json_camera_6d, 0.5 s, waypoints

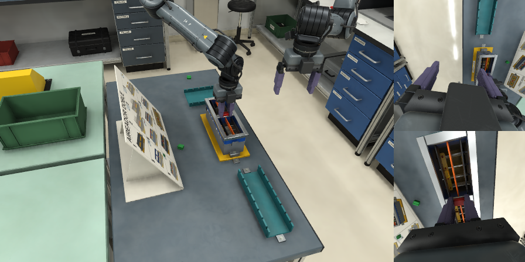R 109 -70 1069, -1 74 68, 97 -16 20, 25. L 296 -130 857, -1 74 67, -100 2 -4, 94. Base. Camera 1631, 1 -74 -67
{"right": {"position": [0.109, -0.070, 1.069], "rotation": [-0.255, -0.656, 0.710, 0.967, -0.164, 0.196], "gripper": 0.025}, "left": {"position": [0.296, -0.130, 0.857], "rotation": [0.047, 0.672, -0.739, -0.999, 0.024, -0.042], "gripper": 0.094}, "base": [0.000, 0.000, 0.000]}

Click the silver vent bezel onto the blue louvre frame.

{"right": {"position": [0.109, -0.075, 1.065], "rotation": [-0.251, -0.655, 0.713, 0.968, -0.159, 0.195], "gripper": 0.040}, "left": {"position": [0.296, -0.129, 0.857], "rotation": [0.047, 0.672, -0.739, -0.999, 0.024, -0.043], "gripper": 0.094}, "base": [0.000, 0.000, 0.000]}
